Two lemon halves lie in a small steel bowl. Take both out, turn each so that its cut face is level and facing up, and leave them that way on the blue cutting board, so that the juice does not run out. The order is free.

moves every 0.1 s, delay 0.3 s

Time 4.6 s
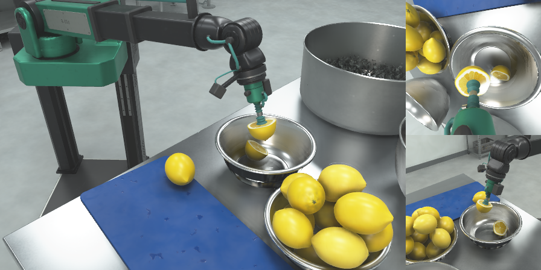C536 R531617423525593471428537559000e500577453

R444500492506500508500
R444500492506499508500
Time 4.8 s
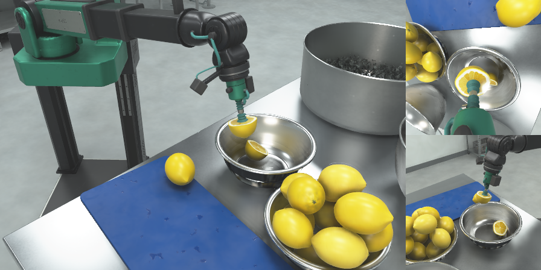C536 R520616422520595476426531560000e492574450

R443500492506499509500
R444501492506500509500
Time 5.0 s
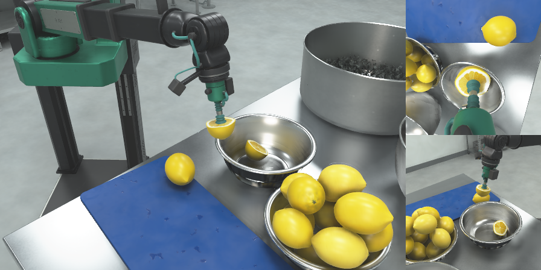C536 R508616420514597480425524562000e484573447

R445505492506500508500
R448511493506500508500
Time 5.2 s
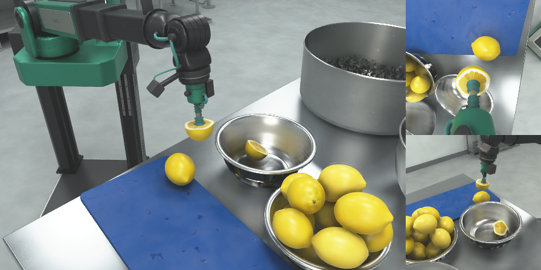C536 R497616418509598484423517562000e476573444

R459526495506500508500
R475540497505500508500
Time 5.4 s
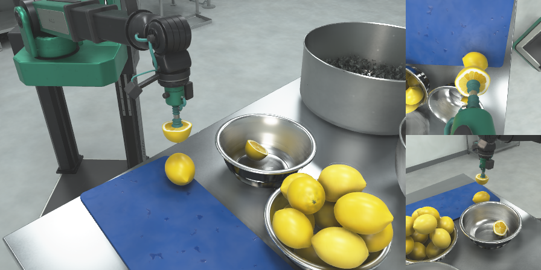C536 R485616416503599488422510562000e468573441

R490543498504500506500
R499537499503500504500
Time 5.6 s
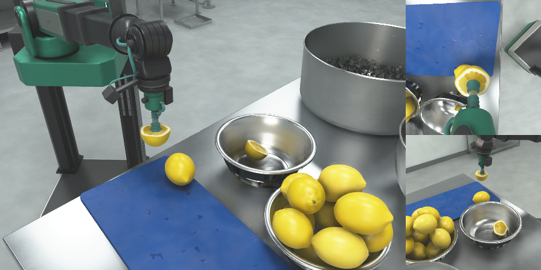C536 R474618415497600492422503563000e461574438

R502526500
R502516500
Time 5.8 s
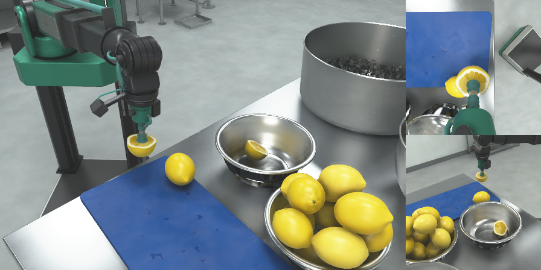C536 R468626414491600496422496563000e458582436

R501508500
R500504500
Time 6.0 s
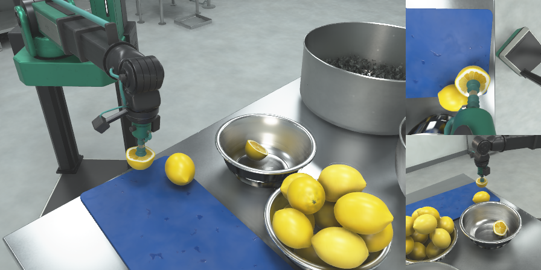C536 R467634414488599499422492562000e459588435

R500502500
hold
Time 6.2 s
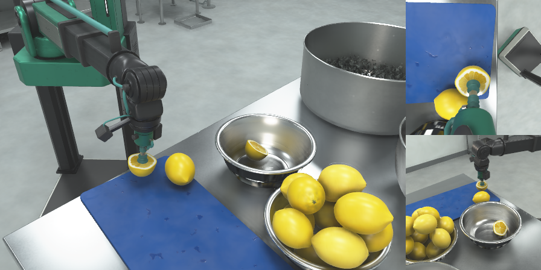C536 R468638414488599499422491562000e459592435

hold
hold
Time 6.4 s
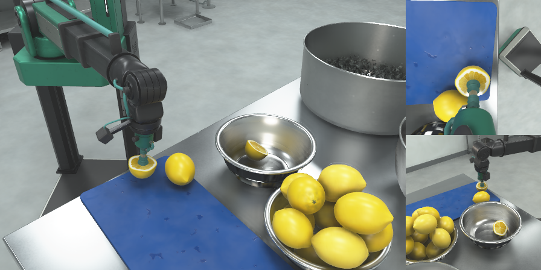C536 R468639414488599499422491562000e459593435

R505505500500498500500
R510509500
R511510500500498500500
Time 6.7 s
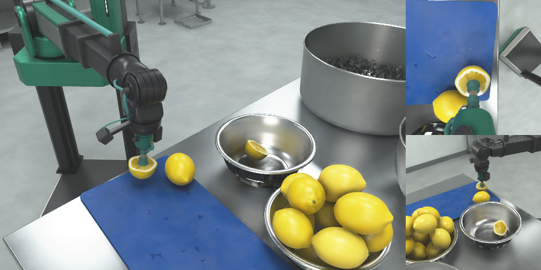C536 R468639414488599499422491562000e459593435

R509508500501498500500
R506506501
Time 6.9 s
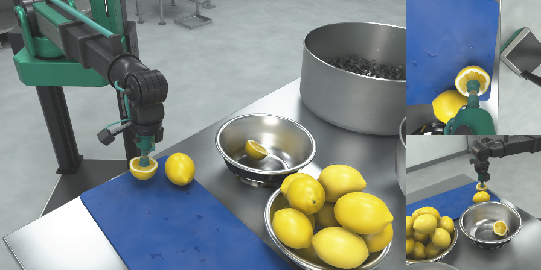C536 R469641414488599499421491561000e460593435

R505504501
R503503500
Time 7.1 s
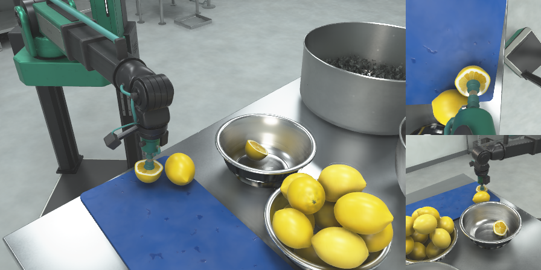C536 R471643414488599499421491560000e462595435

hold
hold
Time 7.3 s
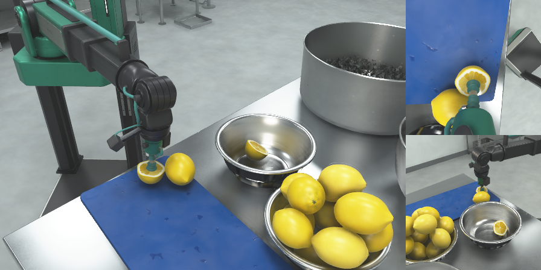C536 R472644414488599499420490560000e463596434

hold
R500501500
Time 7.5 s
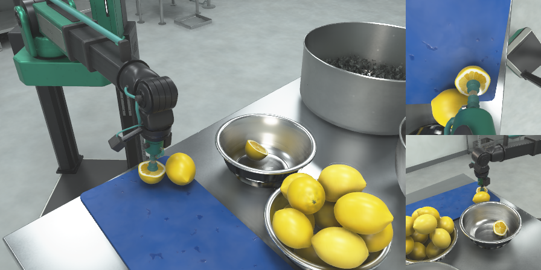C536 R473644414487599499420490560000e464597434

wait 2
R499502500
hold
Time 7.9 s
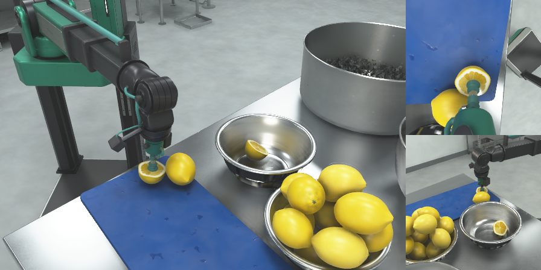C536 R473644414488599499420491560000e464597434

hold
R500502500500500500530
hold
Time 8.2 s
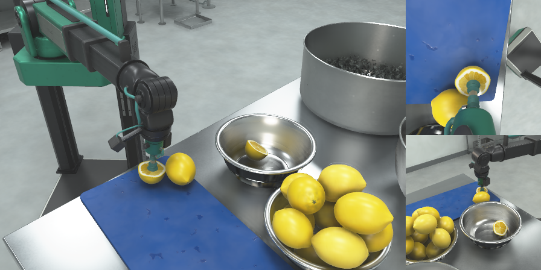C536 R473644414488599499420491560000e464597434

hold
hold
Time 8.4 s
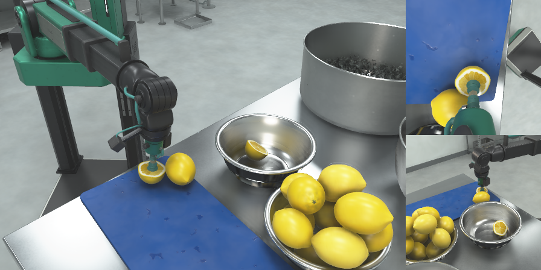C536 R473644414488599499420491560000e464597434

hold
hold
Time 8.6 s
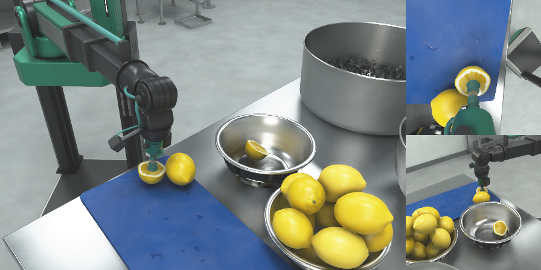C536 R473644414488599499420491560000e464597435

hold
hold
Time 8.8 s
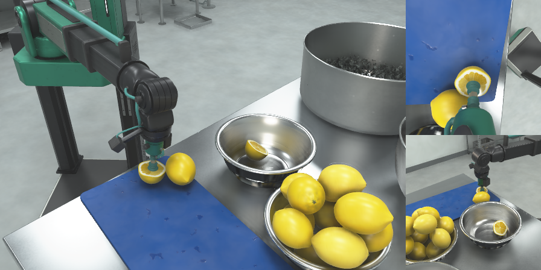C536 R473644414488599499420491560040e464597435

R500499499
R500497499
R500489500
R500477500
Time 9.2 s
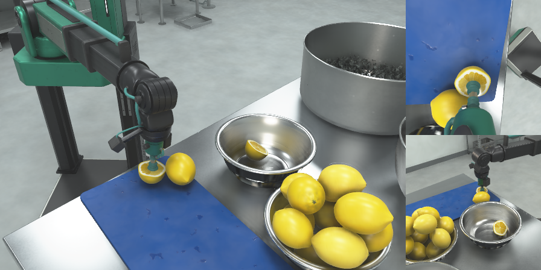C536 R473644414488599499420491560040e464597435

R499469500
R499469500
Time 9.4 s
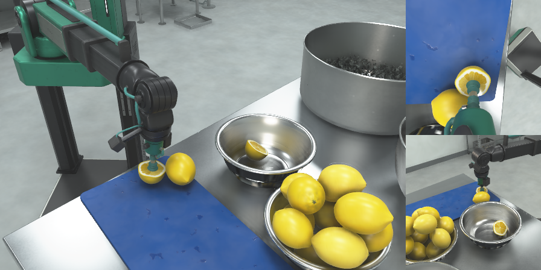C536 R473644414488599499420491560040e464597434

R500477500
R500488500
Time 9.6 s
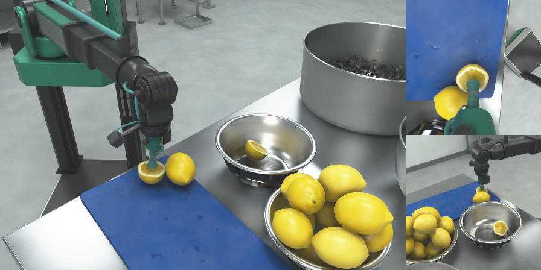C536 R473639414488599499420491560040e464593434

hold
R500500500
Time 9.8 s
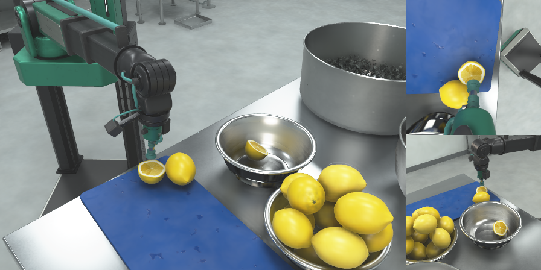C536 R472633414488599499420491560040e464587434

hold
hold
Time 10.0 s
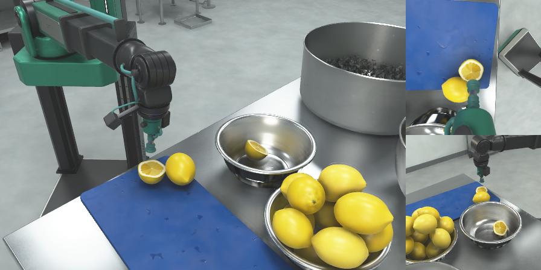C536 R473630414488599499420491559040e464585434

R507495503500499501500
R515490506500497503500
R527486510499494505500
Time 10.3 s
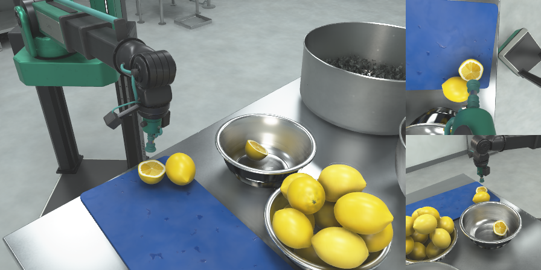C536 R473630414488599499420491560040e464585434

R537485513499492506500
R545487517500491507500
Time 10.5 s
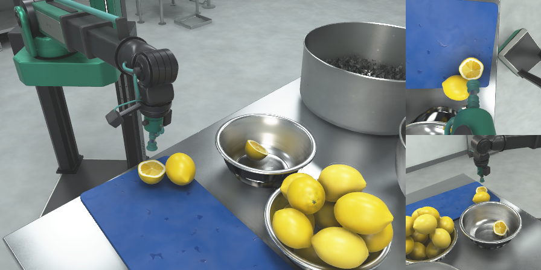C536 R474628415487599499420490559040e465584435

R549492519500491507500
R551497519500491507500
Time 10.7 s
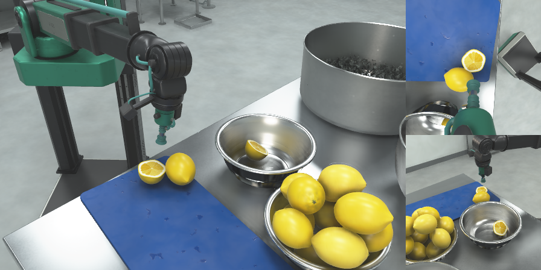C536 R481625417483599497417487555040e471582437

R551499519500491508500
R551500519500491508500
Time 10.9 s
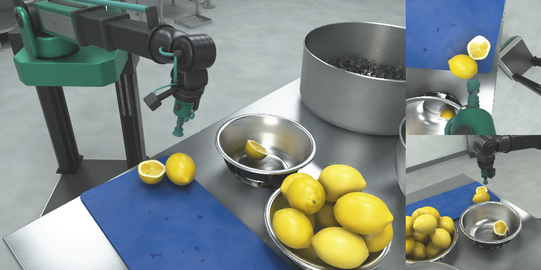C536 R490623421478597496415483549040e481580440

R552500519500491507500
R551500519500491507500
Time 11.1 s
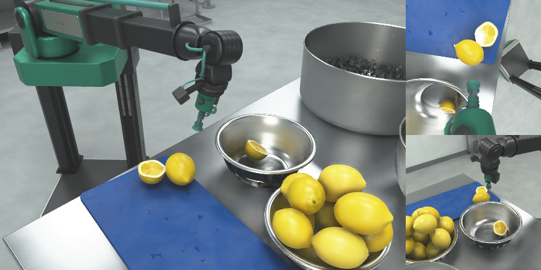C536 R501623425473596494413478544040e493579444

R552500520499490508500
R551502520499490508500
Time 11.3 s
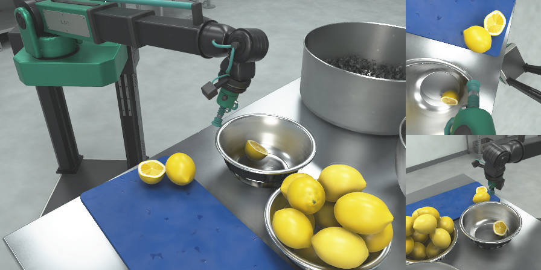C536 R512623429468594492411473538040e505580448

R549506518500490507500
R540517514500491507500
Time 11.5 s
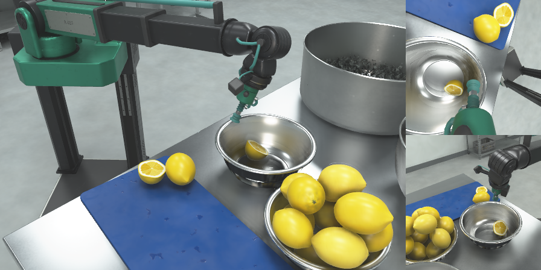C536 R522622433464593489411469532040e517580452

R529527510500492506500
R514528506500494505500
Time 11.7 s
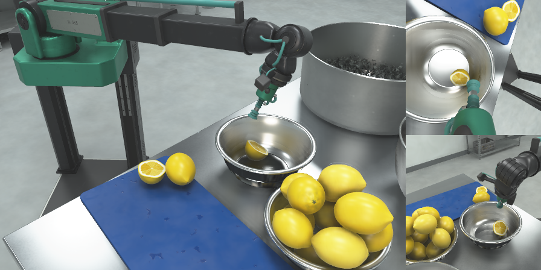C536 R533623438459590486410464526040e529582457

R503520501500496503500
R498511500
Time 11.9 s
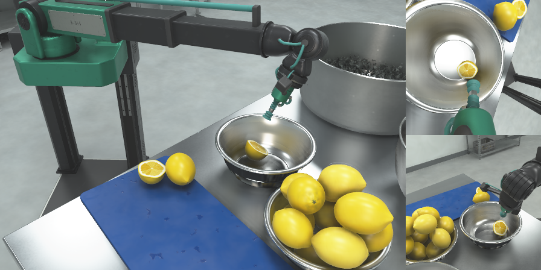C536 R541627441456588483411459520040e539585461

hold
R500500500500500500500
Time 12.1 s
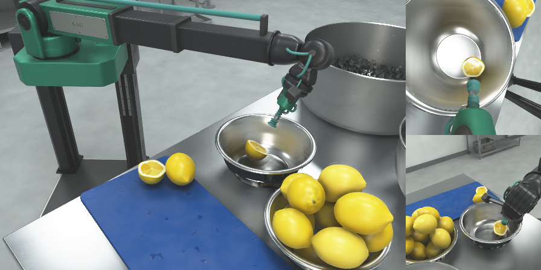C536 R543633442453586481412456517040e543591463

hold
hold
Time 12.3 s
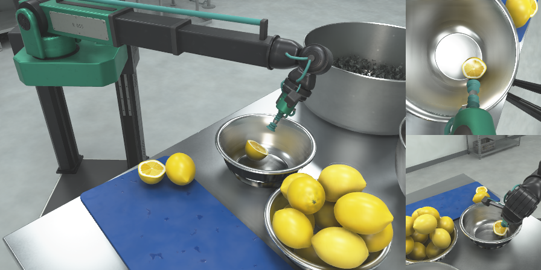C536 R543635441453586481412456516040e544594463

hold
R496505499
R493512497
R489519495
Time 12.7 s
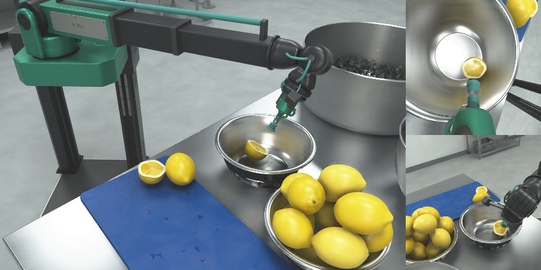C536 R543635441453586481412456516040e544594463

R487523495500500500460
R488521496
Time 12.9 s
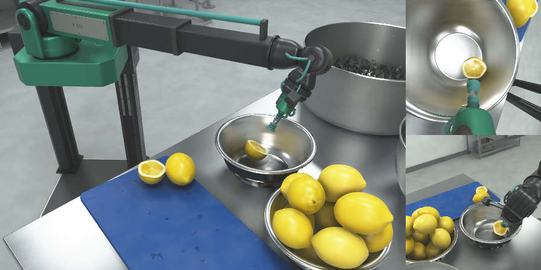C536 R542635441453586481412456516040e543595463

R491515496
R494510497
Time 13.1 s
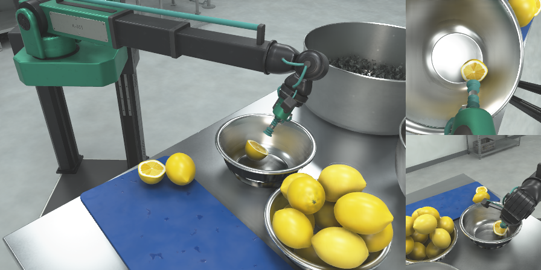C536 R540639440453586481412456516040e541598462

R495508498
hold
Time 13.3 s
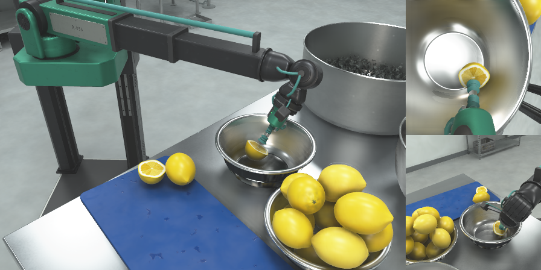C536 R538644439453586481412455516040e539602462

R499502499
hold
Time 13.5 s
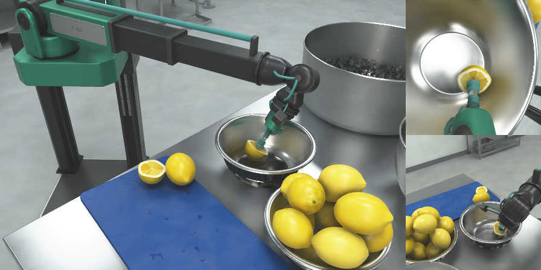C536 R536646439453586481412456516000e538604461

hold
R500493500
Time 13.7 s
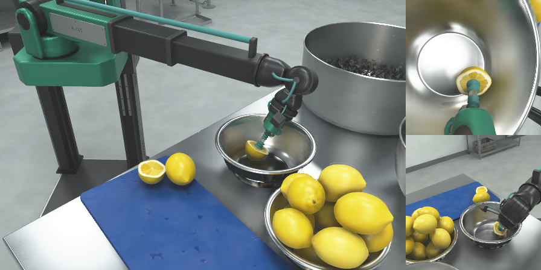C536 R536647439453586480412456516000e537605461

R501483500
R502469501501500498500
R502457501501499496500
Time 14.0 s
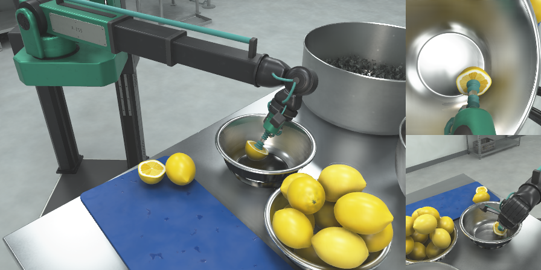C536 R536647439453586481412455516000e537605461

R498450498501499494500
R491449493502499494500
